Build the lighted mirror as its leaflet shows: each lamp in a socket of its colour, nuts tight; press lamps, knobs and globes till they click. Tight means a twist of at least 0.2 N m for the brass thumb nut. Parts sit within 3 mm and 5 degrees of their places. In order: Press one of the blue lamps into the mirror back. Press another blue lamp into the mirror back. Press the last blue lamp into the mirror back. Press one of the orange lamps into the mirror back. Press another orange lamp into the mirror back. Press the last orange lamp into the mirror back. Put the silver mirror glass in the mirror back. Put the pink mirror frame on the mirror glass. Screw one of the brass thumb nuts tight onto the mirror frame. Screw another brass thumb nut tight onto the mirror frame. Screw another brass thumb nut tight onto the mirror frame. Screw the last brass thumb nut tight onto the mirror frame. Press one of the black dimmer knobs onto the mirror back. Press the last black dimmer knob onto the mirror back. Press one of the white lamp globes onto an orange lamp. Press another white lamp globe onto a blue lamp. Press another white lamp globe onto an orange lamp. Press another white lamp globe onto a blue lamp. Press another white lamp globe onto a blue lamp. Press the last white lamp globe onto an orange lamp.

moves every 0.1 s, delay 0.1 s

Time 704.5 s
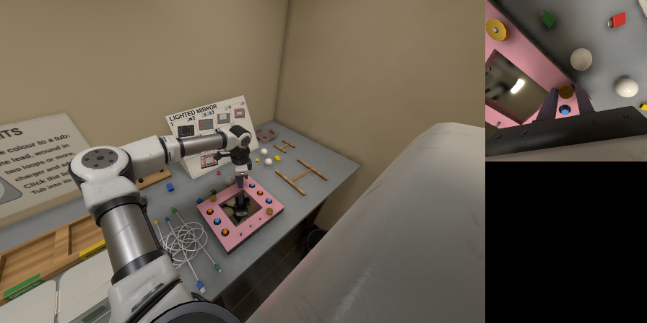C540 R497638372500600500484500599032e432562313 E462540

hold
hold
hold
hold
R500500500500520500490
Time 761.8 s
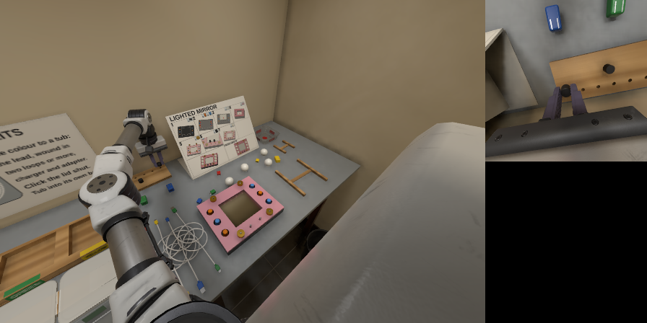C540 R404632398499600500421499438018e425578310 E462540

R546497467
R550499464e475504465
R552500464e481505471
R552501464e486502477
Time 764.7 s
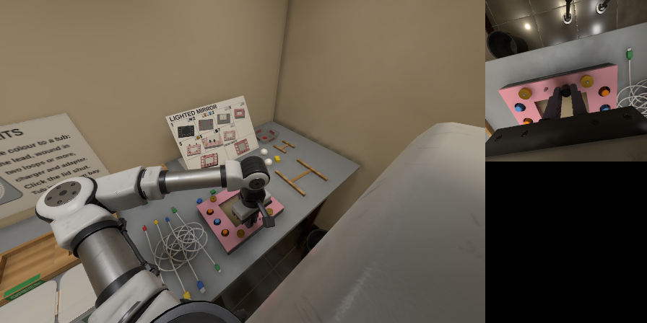C540 R506633324500600500421500438018e419574302 E462540

R500511501
R500510500
R499509500
R499507500
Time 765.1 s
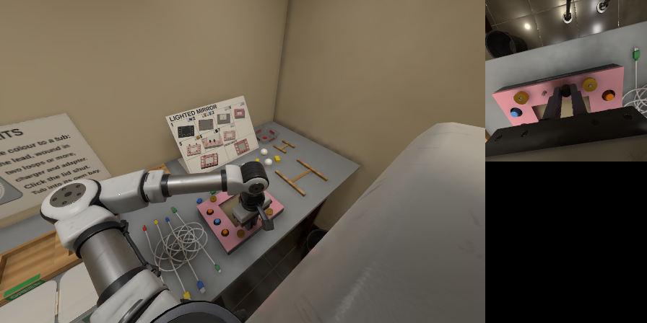C540 R506638325500600500421500438018e419576303 E462540

R499506500
R499503500
R499501499
R499500499
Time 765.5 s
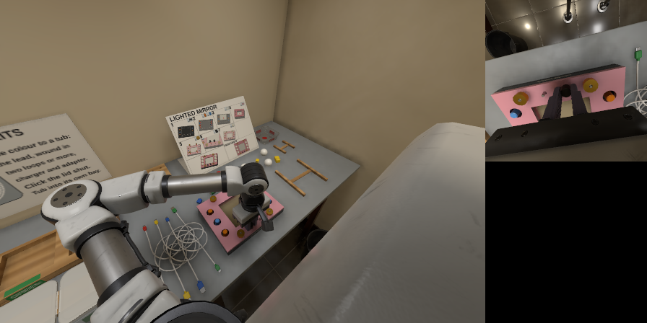C540 R506638325500600500421500438018e419577303 E462540

hold
hold
R500500500500500500500
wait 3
R500500500500500500515
R500500500500500500510
hold
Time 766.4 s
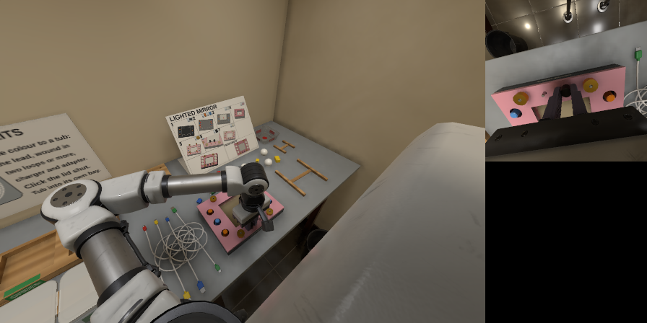C540 R507638325500600501421500438018e419577303 E462540

hold
hold
hold
R499497500
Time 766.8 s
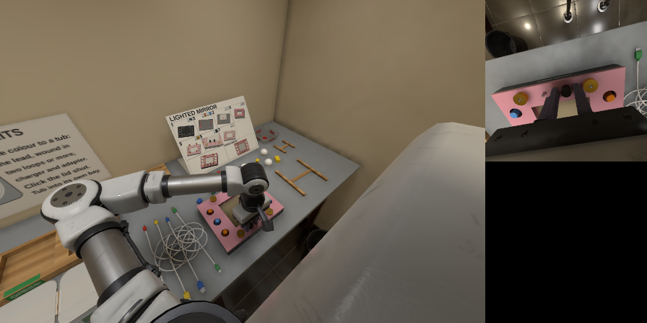C540 R507638325500600501421500438028e419577303 E462540

R499491500499500500500
R495486501
R487485505
R475487511
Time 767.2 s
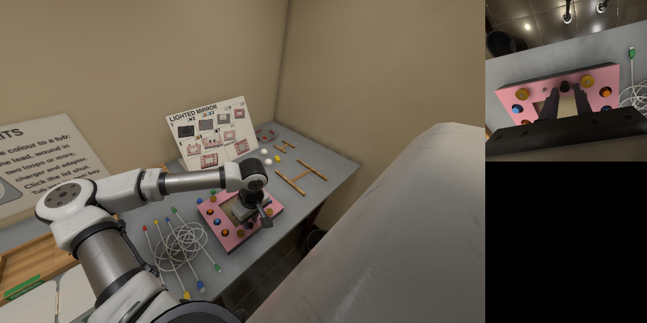C540 R505634325500600500421500438028e418575302 E462540

R461493519
R450498524
R445501525500500501500
R444500526
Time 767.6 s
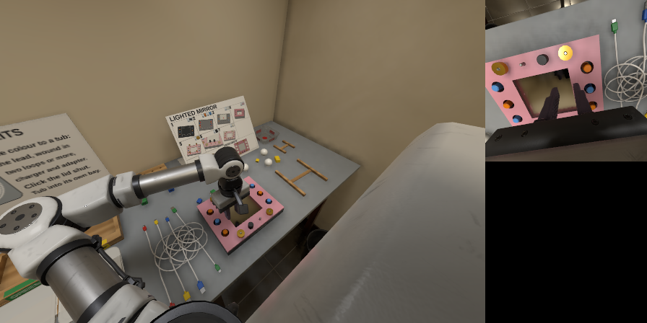C540 R488632333500600500421500438028e411575291 E462540

R444500526
R443500527
R443501526
R444501526e495506487
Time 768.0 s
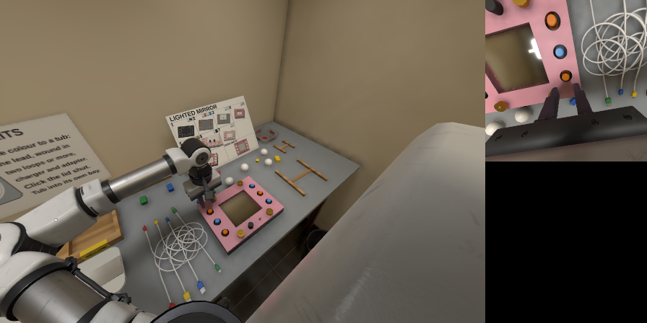C540 R465632344500600500421500438028e405576279 E462540

R444500526
R444500527
R444500526
R444501526
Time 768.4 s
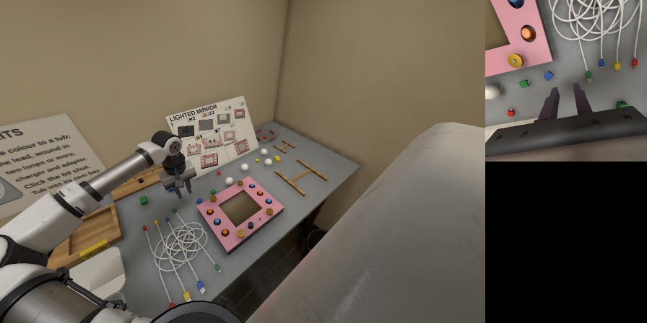C540 R442632355500600499421500438028e403578274 E462540

R444500527
R444500527
R445500527
R445500527
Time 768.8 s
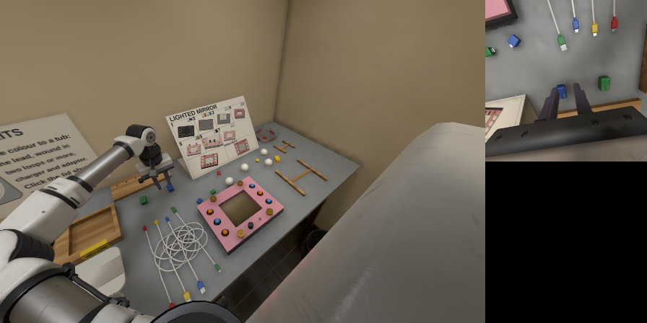C540 R419632366501600499421500438028e404578276 E462540

R444500527
R446500527
R450500525
R459502521
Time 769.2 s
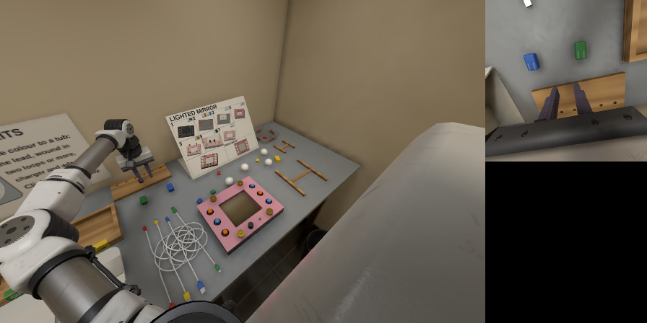C540 R396632377501600499421500438028e408578286 E462540

R472507515
R484510509
R494511505
R499508503500501501500
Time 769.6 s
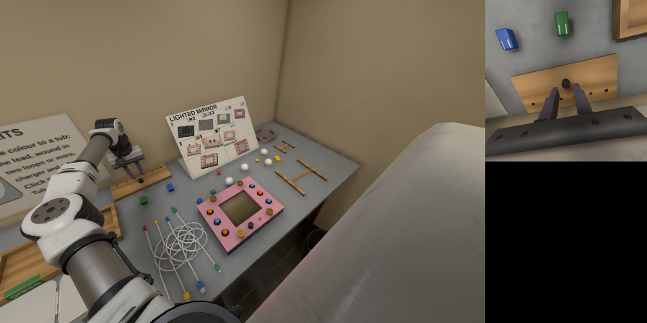C540 R385635382501600500421500438028e414580296 E462540

R501505501
hold
R500500500
hold
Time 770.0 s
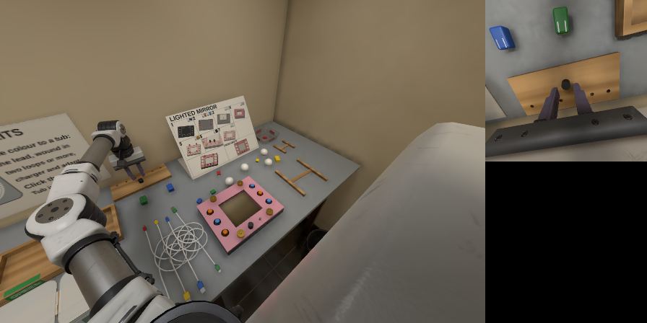C540 R385637382500600500421500439028e414581297 E462540

R500502500
R501508500
R500514500500499500500
R500517500
R500514500500500500482
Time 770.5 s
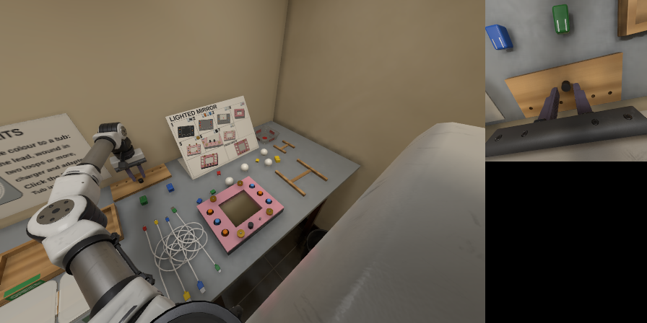C540 R385640382500600500421500439028e414582297 E462540

R500508500
R500503500
hold
hold
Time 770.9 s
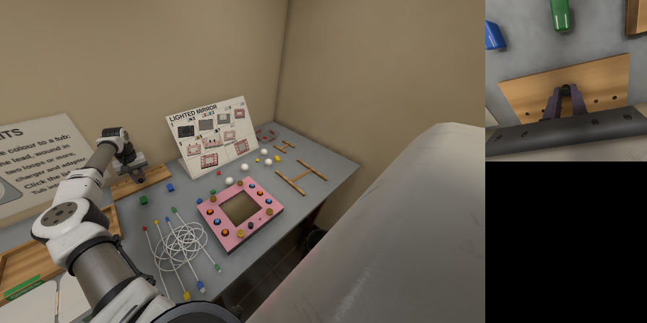C540 R385643382500600500421500439018e414584297 E462540

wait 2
R500493500
R500485500
R502474499
R507469498
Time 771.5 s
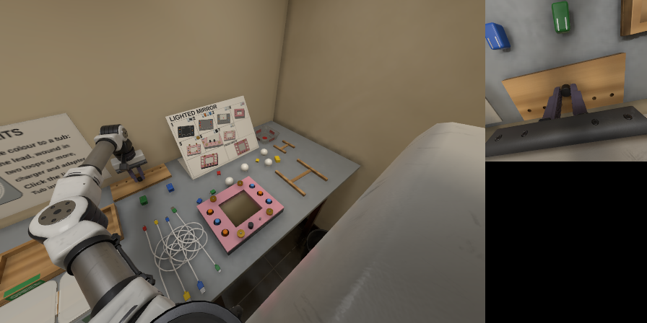C540 R385639382500600500421500439018e414583297 E462540

R520474493
R535485487
R548495481
R557498478e485504470
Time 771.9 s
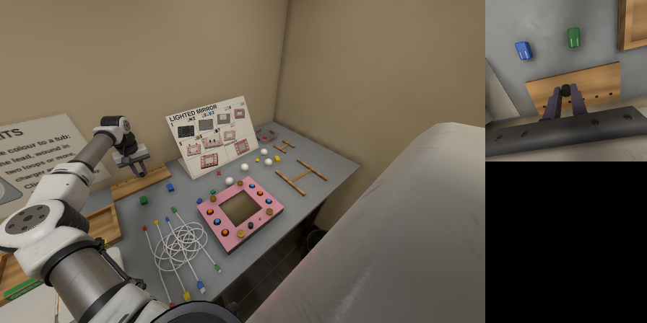C540 R396631378499600500421499439018e410577291 E462540

R562500477500500499500e488505475
R563500477e492501482
R563501476e495499488
R563500476
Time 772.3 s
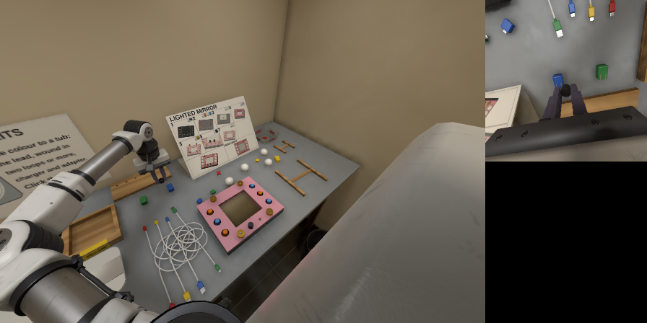C540 R420630369499600500421499439018e405578280 E462540

R563500476
R563500477
R563500477
R563500477
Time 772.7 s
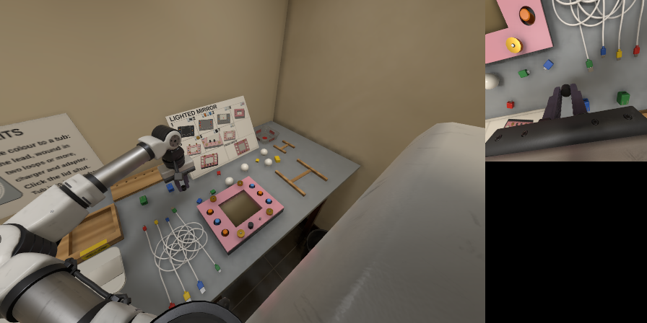C540 R446630359499600500421499439018e404577278 E462540

R563500476
R563500476
R563500476500500499500
R563500477
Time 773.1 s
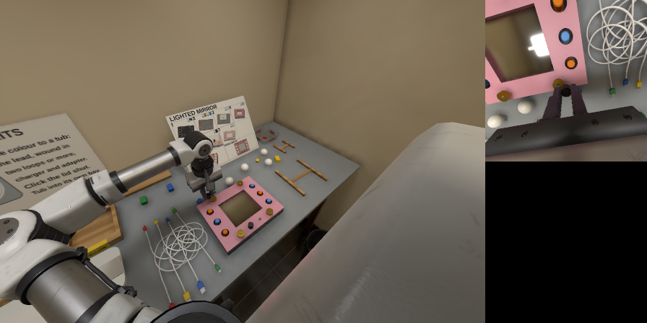C540 R471630349499600500421499439018e407575284 E462540

R563500477e519499533
R563500477
R561500477
R558500478
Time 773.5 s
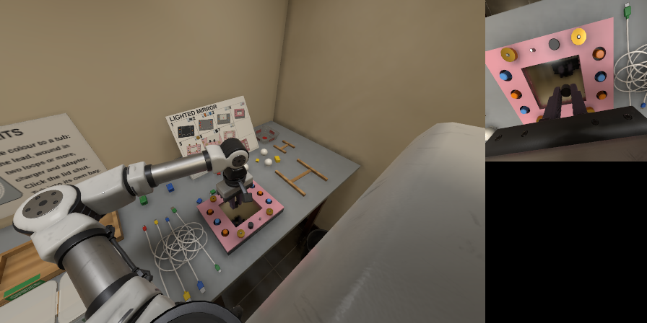C540 R497630339499600500421499439018e415574297 E462540

R548501481
R535502486
R518504493
R507506498
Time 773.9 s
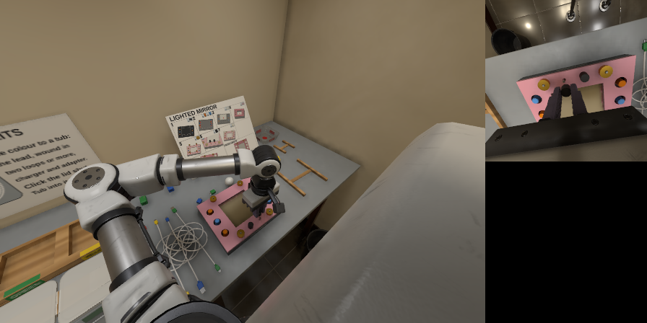C540 R514631332499600500421499439018e426572310 E462540

R501505500
R500503500
hold
hold
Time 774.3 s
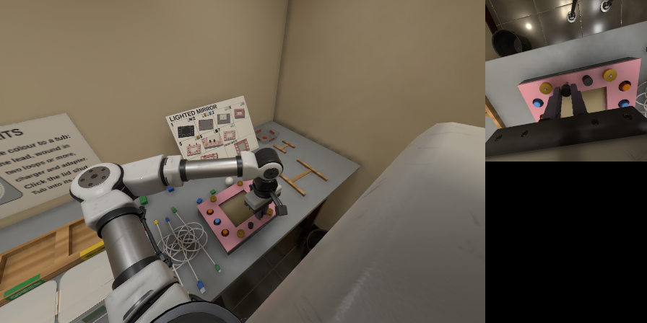C540 R515632332500600500421500439018e427573311 E462540

R500504500
R499508500
R499510500
R500510500
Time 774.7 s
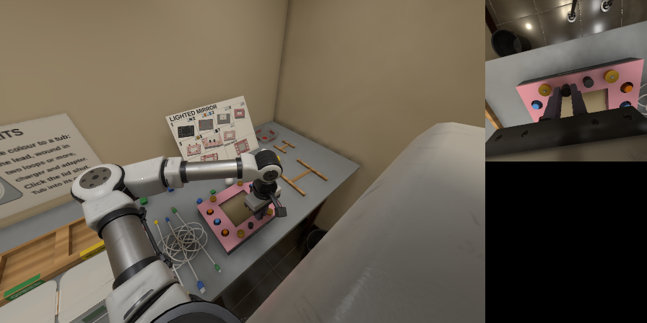C540 R515634332500600500421500439018e427574311 E462540

R500510500
R500510500
R500508500
R500506500
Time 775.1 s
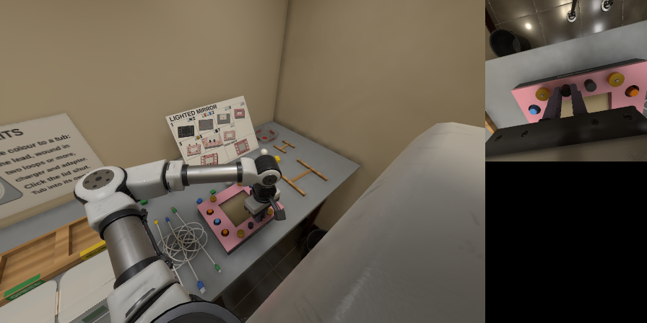C540 R515638331500600500421500439018e427575312 E462540

R500503501
R500500501
hold
hold
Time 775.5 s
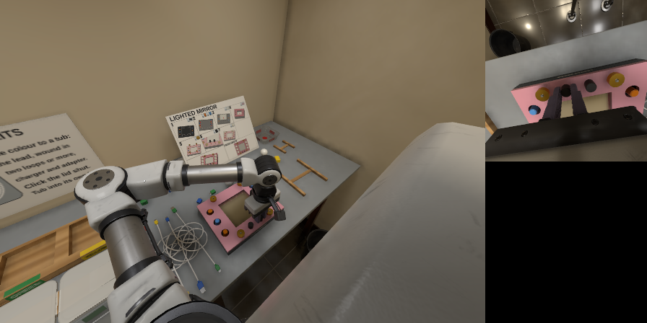C540 R515638331500600500421500439018e427575312 E462540

R500499501500500500514
R500499501500500500510
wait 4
R500499499
R500494499
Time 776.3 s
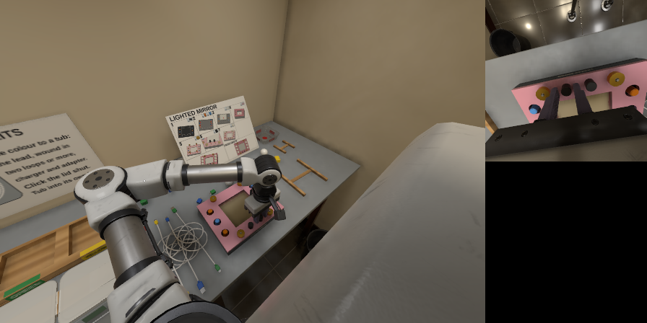C540 R515638332500600500421500439028e427575312 E462540

R499487501500500500526
R495481507
R490480515
R482488529
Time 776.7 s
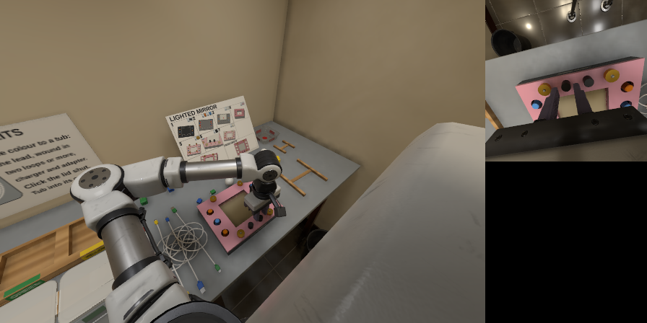C540 R514633332500600500421500439028e427573311 E462540

R475497541
R469502549
R468503552e495510497
R467503554
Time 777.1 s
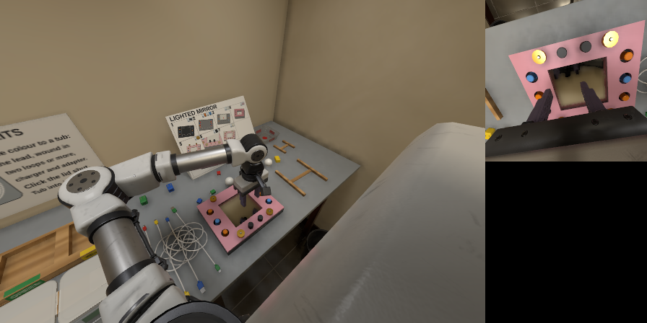C540 R505630348500600500421500439054e424573308 E462540

R467503554
R468503551
R471503547
R478505536
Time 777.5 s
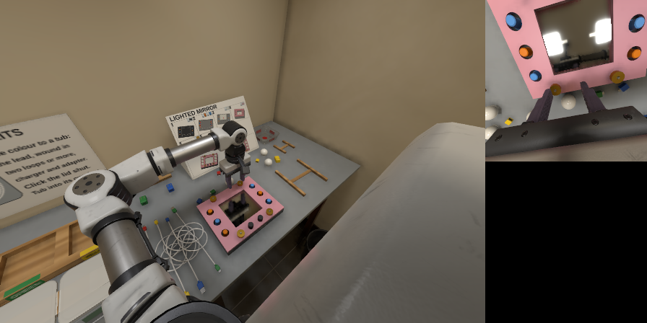C540 R492631370500600499421500439054e425576309 E462540

R486507524
R494509512
R498509505
R500506501
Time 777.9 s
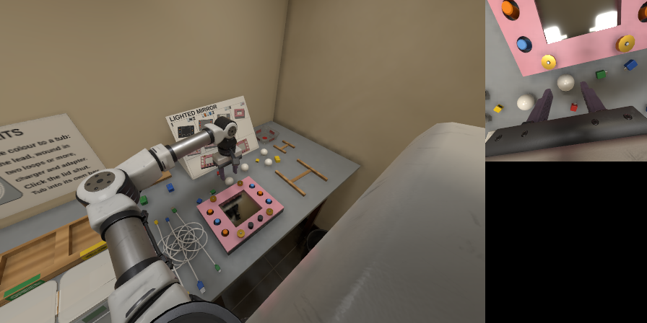C540 R485634381500600499421500439054e427577312 E462540

hold
hold
R500504500
R500510500
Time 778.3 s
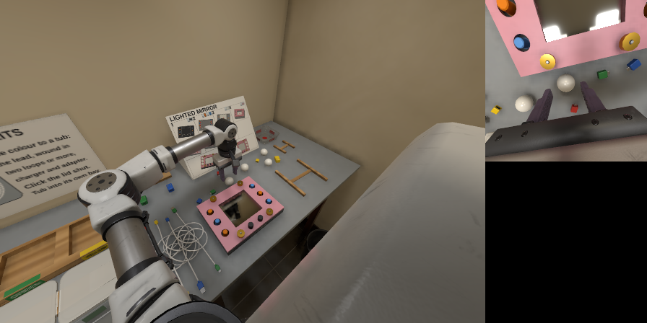C540 R485636381500600500421500439054e427578312 E462540

R500517500
R500520500
R500518500
R500513500500500500476
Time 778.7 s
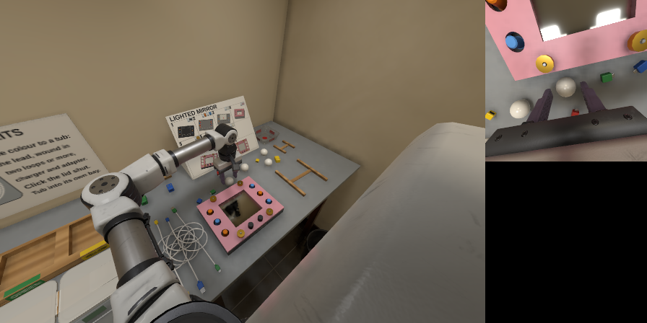C540 R485642381500600500421500439054e427581312 E462540

R500507500
R500504500
hold
hold
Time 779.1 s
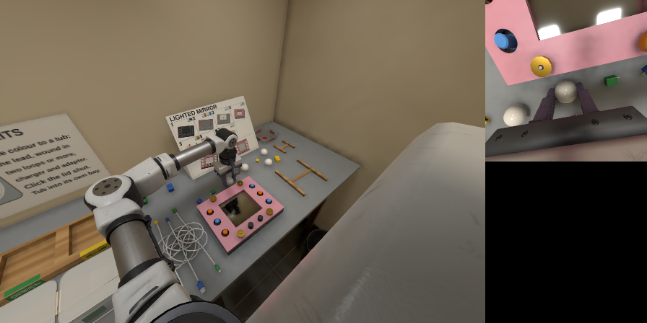C540 R485645381500600500421500439039e427583312 E462540

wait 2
R500495500
R500487500
R500474500
R500465498
